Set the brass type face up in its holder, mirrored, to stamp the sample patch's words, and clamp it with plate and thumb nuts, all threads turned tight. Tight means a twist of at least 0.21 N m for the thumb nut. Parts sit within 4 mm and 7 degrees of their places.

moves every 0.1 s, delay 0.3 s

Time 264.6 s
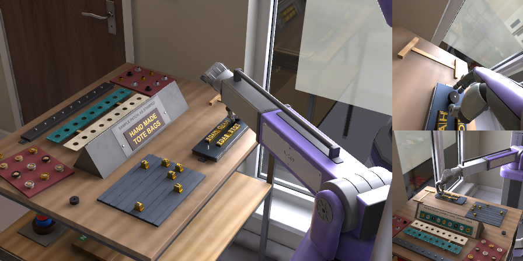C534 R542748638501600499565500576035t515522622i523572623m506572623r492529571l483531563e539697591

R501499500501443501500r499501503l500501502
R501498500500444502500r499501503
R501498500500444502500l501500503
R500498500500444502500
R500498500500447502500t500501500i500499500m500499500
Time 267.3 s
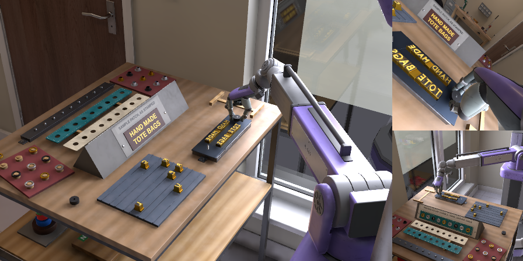C534 R542749638500600500410500544019t515530622i524564623m507565622r492529569l484530559e572697605

R501499499500514500500
R502499500501514500500
R502499500501512500500t508534482i498481494r500500497
R502499501500511500500
R502498501500510500500t510533483m498482492
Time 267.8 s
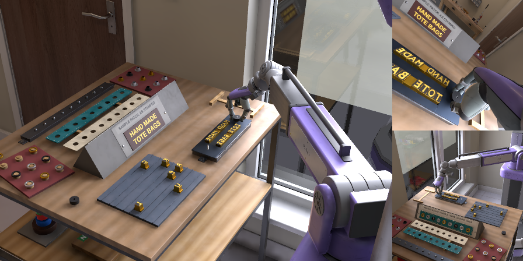C534 R541749638500600500420500561018t511530622i523563623m507565623r492529566l483531557e570697599

R501498501501509500500
R501499501501509500500t511533483
R502498501500510499500
R502498501500510499500
R502498501500510500500
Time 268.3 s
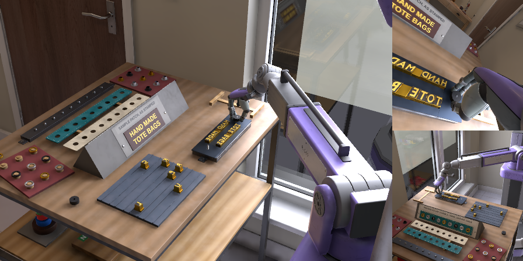C534 R542749638499600500432500573017t511531621i526562623m505565623r492528565l483531557e568697595

R502498501500510500500t512533483i494480494m501483492
R502499501501510500500
R502499500501510500500
R502498500500510499500
R502498500500510499500
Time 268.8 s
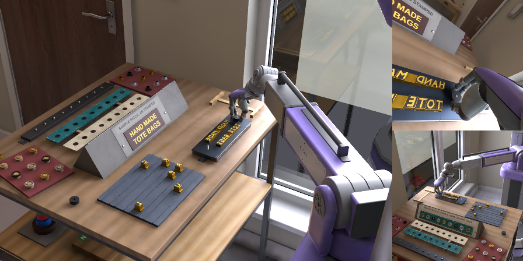C534 R542749638499600500447500585018t513531622i524563623m506565622r492528565l483531557e565697592

R502499500500510500500
R502499500500510500500
R503498500500510500500t512534482
R503498500501508500500
hold
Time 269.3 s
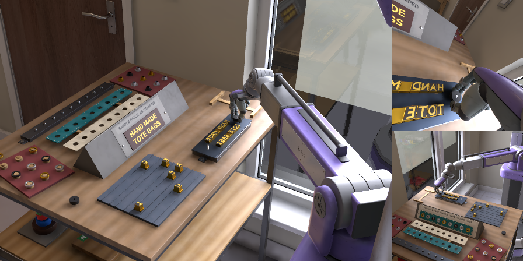C534 R542749638500600500461500592018t512531622i524563623m506565622r492528565l483531557e562697590

hold
R503498500500501499500t514534482i496479493
hold
hold
hold
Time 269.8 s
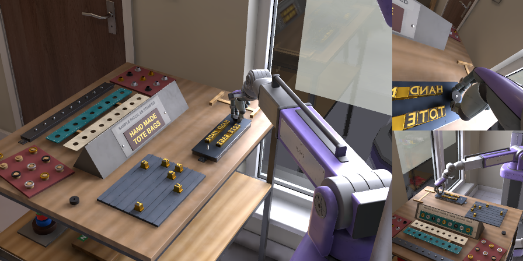C534 R542749638500600500467500594018t513531622i524563623m506565622r492528565l483531557e561697589

Rt507518493i498488497m499491496r500500499l501500500
Rt499500500i500499500m500501500r500500501l500500499
R502499500t500499500i500501500r499500500l500500501
Rr500500499l500500501
Rt501500500i499500500m500501500r500500499
R501499500t501499500i499500500
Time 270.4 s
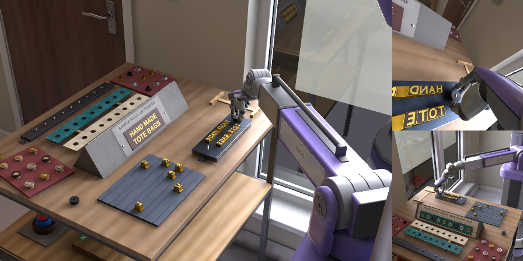C534 R542749638500600500467500594022t513529622i525566623m506566623r492528565l483531556e561697589

Rt501495500i499505500m500504500r500500501
Rt501491499i499510499m500508500r500500504l500500502
Rt501494500i499507499r499502509l500500509
Rt501498500i500502499m500503500l500500506
Ri500498499m500499500r500501504l500500505
Rt500501500i500498500r500501503l500500502
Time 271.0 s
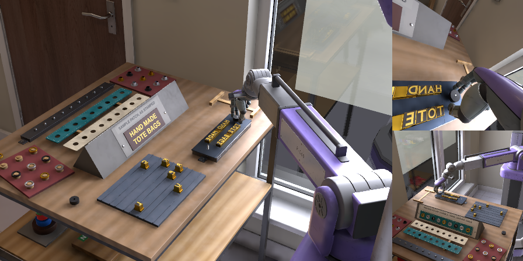C534 R542749638500600500467500595038t515521622i524575623m506574623r492529572l483531562e561697589

Rt500501500r500501503l500500502
Rr500501503l499502506
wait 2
R500497499
R500495499
R501491499
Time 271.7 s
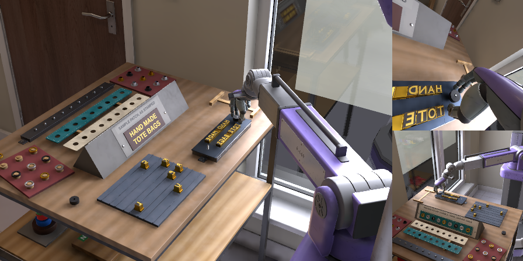C534 R542749638500600500467500595035t515522622i524572623m506573623r492531578l482532570e561697589

R500488500t500498500i500502500m500502500
R499486498t500497500i500503500m500503500
R495486495i500503500
R485486486
R473487476
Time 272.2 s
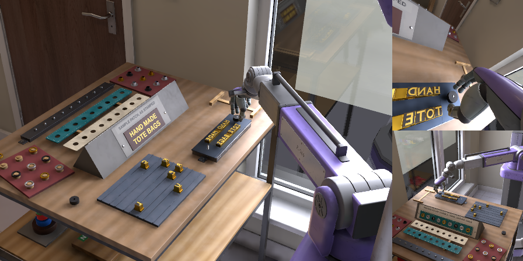C534 R542745638500600500467500595037t515522622i524574623m506574623r492531578l482533570e561693588

R464491468
R460496465499499500500
R458499463499495500500
R458499463500491500500
R458499463500489501500
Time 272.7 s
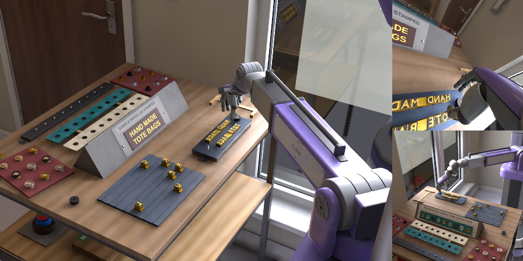C534 R527739626501600500467500594041t515520622i524576623m506576623r492531578l482533570e549689577

R459499464500488501500
R458500463499488500500
R458500462499488500500
R458499463499488501500
R459499464500488501500
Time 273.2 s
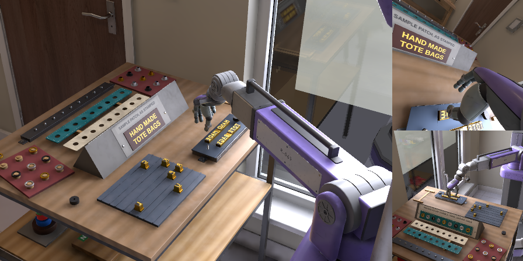C534 R504739606501600500450500586041t515520622i524576623m506576623r492531578l482533570e534689562

R459499464500489501500
R459499463499489501500
R459499463499488500500
R458500464500488500500
R458500464500488501500
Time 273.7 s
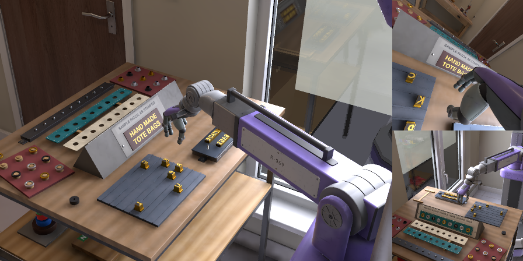C534 R482739587500600500433500574041t515520622i524576623m506576623r492531578l482533570e519689549

R459499464499488501500
R459499464499489501500
R459499464500489501500
R459499464500488501500
R459499464499488501500
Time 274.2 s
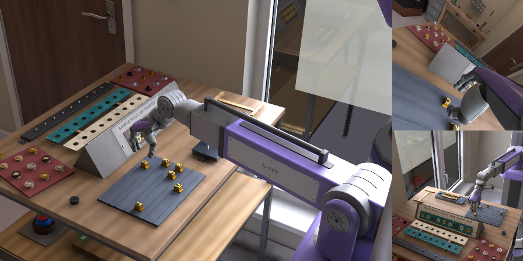C534 R461739569501600500420501559041t515520622i524576623m506576623r492531578l482533570e502689538

R459499464499489500500
R459500463499490500500
R459501463500493501500
R460503465
R465510469
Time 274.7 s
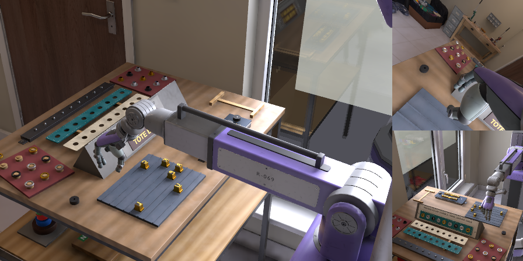C534 R438739550501600500409501541041t515520622i524576623m506576623r492531578l482533570e484689527

R473517475
R485518486
R495514495
R500508499
hold
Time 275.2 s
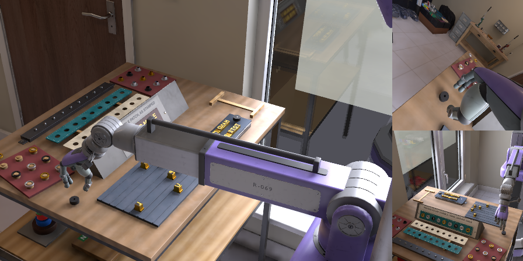C534 R419745534501600501407500538041t515520622i524576623m506576623r492531578l482533570e469694517

hold
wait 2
R502498501
R502498502
R502498502
hold
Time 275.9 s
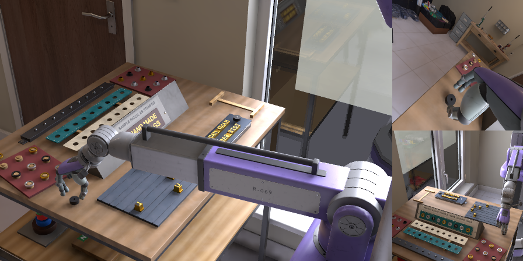C534 R419748533500600500407500538041t515520622i524576623m506576623r492531578l482533570e469696516

hold
hold
R501502500
R501505499
R501510499
R501513500t500502500i500498500m500499500
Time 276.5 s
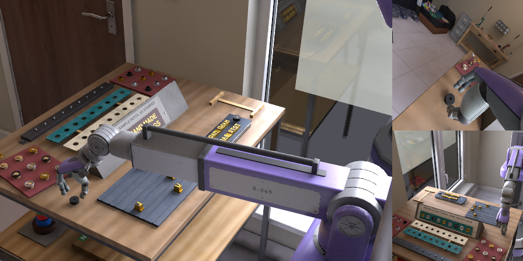C534 R419748534500600500407500538041t515520622i524576623m506576623r492531578l482533570e469697517

R501512500t500505500i500495500m500495500
R502508500t500505500i500495500
Rt500504500i500495500m500495500
Rt500504500i500495500m500495500
R501499500i500495500m500495500
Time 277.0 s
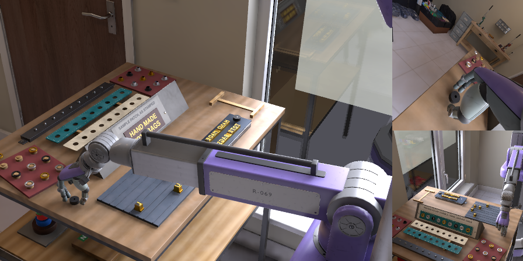C534 R419754534500600500407500538033t515523622i524572623m506572623r492531578l482533570e469702516

Rt500504500i500495500m500495500
Rt500504500i500495500m500495500
Rt500499500i500494499m500499500
Rt500504499i500498500m500498499
Rt501511497i499496499m500496498r500499497l501499498
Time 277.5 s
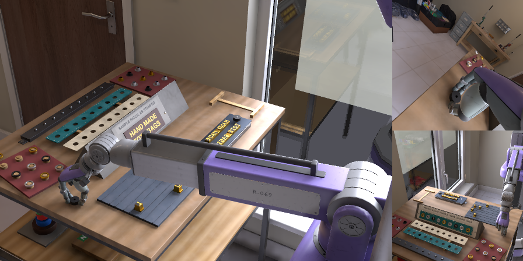C534 R419754533500600500407500538023t515527622i524565623m506565623r492531578l482533570e469702516

R501498501t501513496m500495498r500499496l501499496
R501492501i499495499r500499496l502499496
R502485501t501511497i499494499m500494498r500499496l502500496
R506475503i499493499r500499496l502500496
R511468507t501511497r500499496l501499496
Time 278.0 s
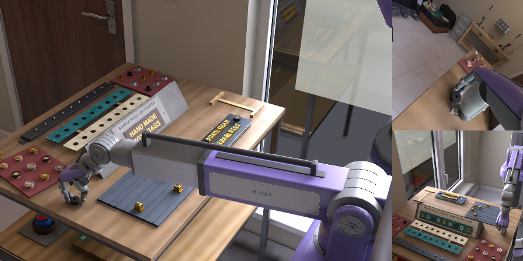C534 R419753534500600500407500538021t515528622i524564623m506565623r492530575l483531566e469701517

R519468512t502512497r500499496l500499496
R527476516499499500500t502513496m499494498r500499496l500499496
R536485522499496500500t502514496m499493498r500499496
R542492527500493500500r500499496l500500498
R546496530500491500500i499493499r500500496
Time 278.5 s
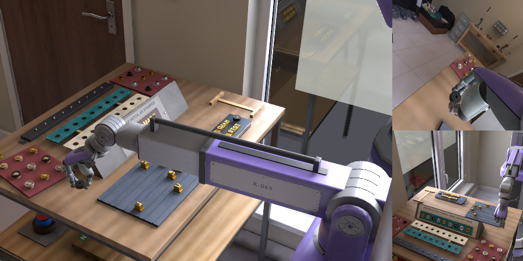C534 R428739539500600500407500536021t515528622i524563623m506564623r492528569l483530559e476689520

R547498530500491500500t502516495m500493497l500501499
R548499530500491500500
R548499530500492499500r500501498
R547500530500492499500r500501498
R547500531500491500500
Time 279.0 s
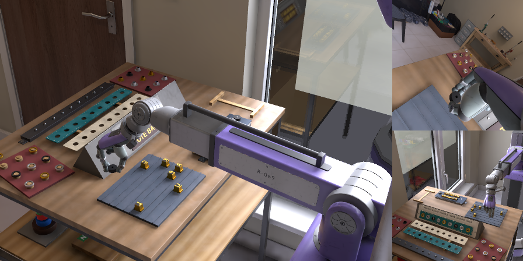C534 R450738553499600500403499523020t515528622i524563623m506564623r492528565l483531557e498688535

R547499530500491500500
R547499530500491499500
R547499530500491499500
R546500530500492499500
R547500530500492499500
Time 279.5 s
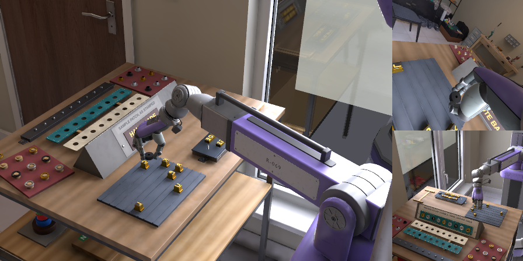C534 R475738569499600500400499507020t515528622i524563623m506564623r492529564l483531557e520688551

R548499530500492499500
R547499530500493500500
R546501529500495500500
R542506527
R536509523500499499500
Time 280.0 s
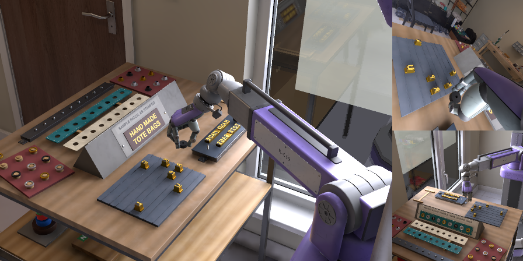C534 R503738586499600500400499491020t515528622i524563623m506564623r492529564l483531557e540688568

R524511515
R511511507
R503507502
R501502500
hold
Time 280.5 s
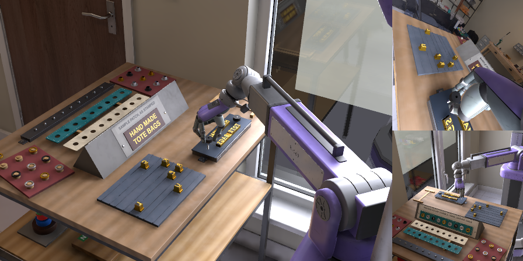C534 R516743595499600500401499489020t515528622i524563623m506564623r492529564l483531557e552692578

hold
hold
hold
R499500499
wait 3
R499500499
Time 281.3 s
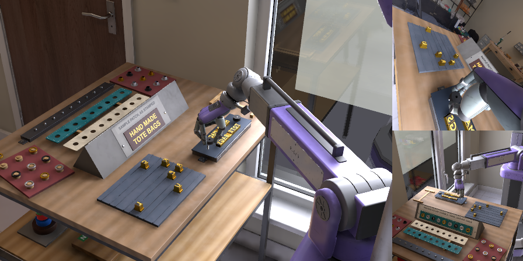C534 R516743594500600500401500489020t515528622i524563623m506564623r492529564l483531557e552693578

R497501499
hold
R500501500
R501502500
R500503499
R500504499
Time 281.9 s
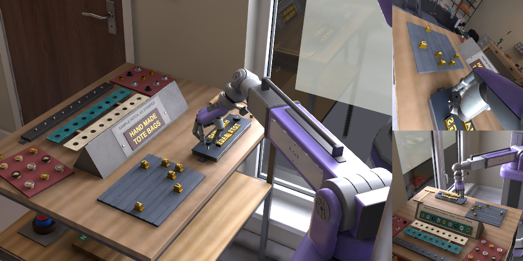C534 R515744594500600500401500489020t515528622i524563623m506564623r492529564l483531557e551693577

R500505499
R501505500
R501505500
R500504500
R500502500t503516495i498493498m500494498
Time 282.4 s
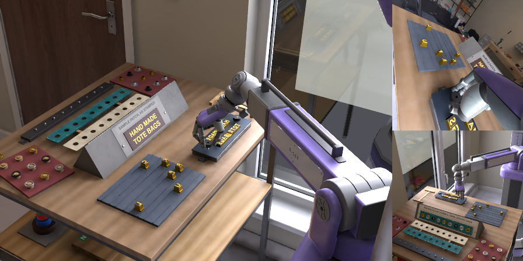C534 R515747594500600500401500489020t515528622i524563623m506564622r492529564l483531557e551695577

hold
R500500499
hold
hold
R500500499500522499500
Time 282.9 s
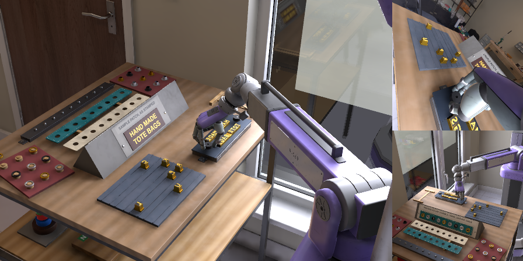C534 R515748594500600500401500489020t515528622i523563623m506564623r492529564l483531557e551696578

R500500499500544499500
R501499499500553500500
R501499499501554500500
R501499499501555500500
R500499499501554500500
R500499499501554500500t504514495i499490498m500491497
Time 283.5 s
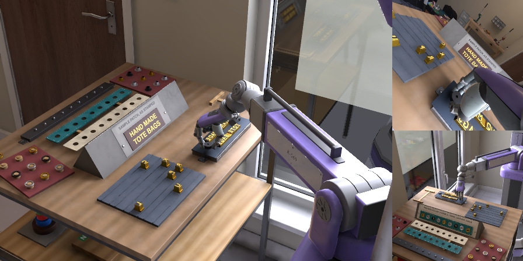C534 R515748594501600499417501556020t514529622i523564623m506565623r493529564l483531557e550696560

R500499499501554499500
R500499499501554499500
R500499499501555499500
R500498499501555499500
R500498499500555499500
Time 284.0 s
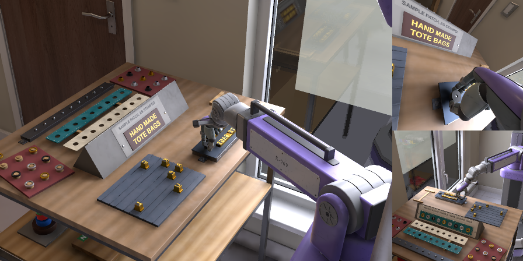C534 R515748594500600499501501600020t515530621i524565623m506566623r493529564l483531557e534696547

R500498499500555499500
R500498499500554499500
R500498499499554499500
R501498499499551499500
R501497499499532499500
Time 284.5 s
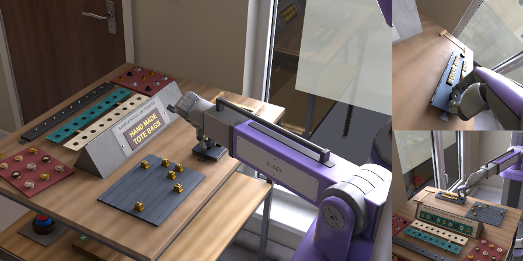C534 R516748594499600500579500561020t516530621i524565623m507565623r493529564l483531557e511696557

Rt501514496
hold
hold
R500498499500498500500t500507498i499495499m500496499
R500498499500493500500t500500499i500501500m500501500r500499500
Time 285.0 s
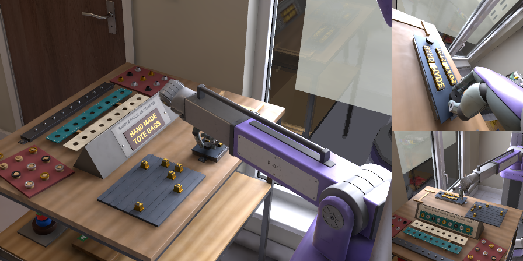C534 R516747594500600500600500508020t517529622i524564623m507564623r493529564l483531557e504696569

R501498499500475500500r500499500
R501498499500456501500t500499500r500501500
R501498499500446501500i499500500m500501500r500501500
R501498500500444500500t500499500i500501500
R500499500501443500500t500496500i500505500m500506500
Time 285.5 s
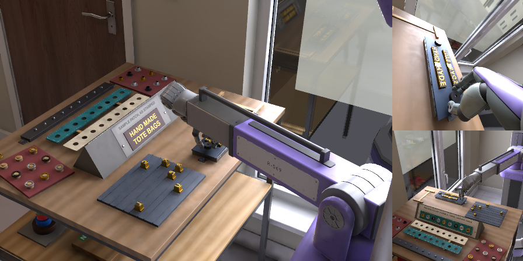C534 R516747594500600499587501550024t517527622i524566623m507566623r493529565l483531557e508696561

R500499499501443501500t499496500i500506499r499500506l499501504
R501499499501443501500i500504499r499501507l500500508
R501499500501443501500t499500500i500501500r499500505l500500510
R501499500501444501500t499500500r500501503l500500506
R501498500500446502500r500501503l500501504
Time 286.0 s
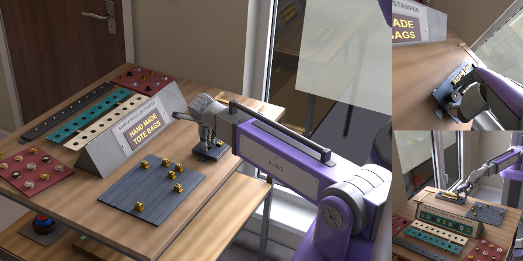C534 R516747594501600499512501599033t516523622i524572623m507572623r492529570l482531561e531695547

R501498501500446502500t499500500r500501503
R501498501501444501500r499501503l500501502
R501499501500444501500r499501503l500501502
R500499501500443502500l500501502
R500498501499444502500r500500501
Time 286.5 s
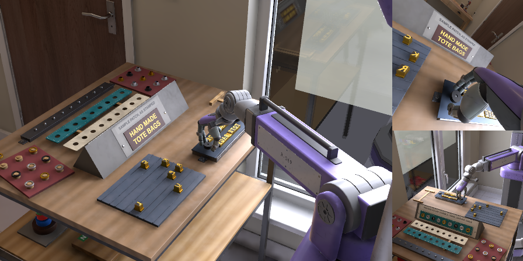C534 R516747594502600499423502563033t515523622i524572623m507572623r492531576l482532568e549695557

R501498500499443501500
R501499500499443501500
R501499500499443501500t500501500i500497500m500498500l500500502
R500499500499444500500t500505500i500494500m500494500
R500499500499446500500i500493500
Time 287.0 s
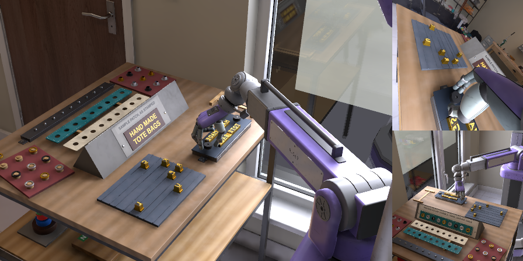C534 R516747594501600501406501465033t515523622i524572623m507572623r491531578l482533569e549696583

R500499500499465500500t500504500i500493499m500494499
R500499500499486500500t500499500i500493499m500494500l501500500
Rm500499500
Rt500505499i499499500m500498499
R501500500500503500500t500513497i499498500m500496498r500499496l501499497
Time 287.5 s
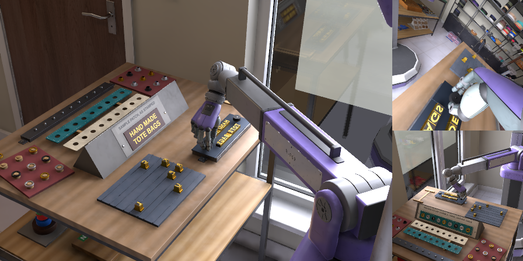C534 R516747594500600500453500412023t516526622i524563623m507565624r491531578l482532570e536696597

R501500500500521500500t500512497i499496499m499495498l502499496
R500499500500542500500i499495499m499494498r500499496
R500499500500553500500t501511497i499492498m499492497r500499496l502500496
R501499500500556500500t502512496m500491497r500499496l501499496
R501499500501556500500t502514496i498491498m500490497r500499496l501499496
